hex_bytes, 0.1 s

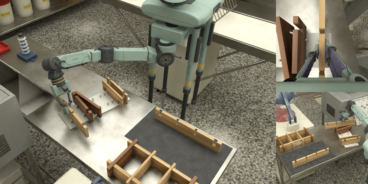R -344 981 990, 27 90 -35, -79 0 -61, 15. Base. Camera 1921, 1 66 75, 100 -1 0

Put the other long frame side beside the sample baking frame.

8D07CB72A800800800FFF800800800
